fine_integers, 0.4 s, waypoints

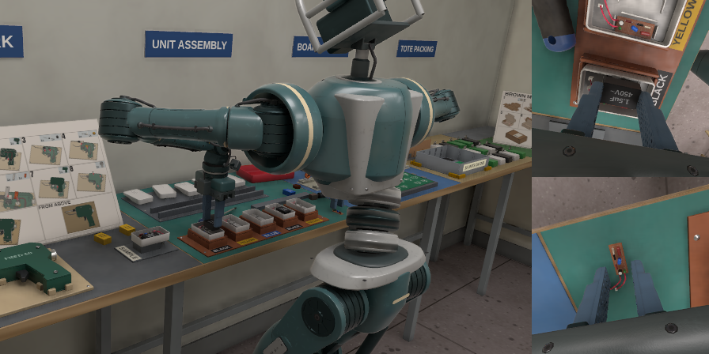R 294 -336 28, 0 0 -100, 1 100 0, 24. L 327 139 65, 0 0 -100, -100 1 0, 37. Base. Camera -705 987 618, 67 -67 -30, -68 -73 9
29357,-33626,2798,108,31406,1,2435,32722,13904,6494,-22131,22252,50,3744,0,0,0

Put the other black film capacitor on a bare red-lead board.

29414,-33646,1623,108,31381,6,2435,32710,13787,5125,-22132,22251,43,3164,1,4,0
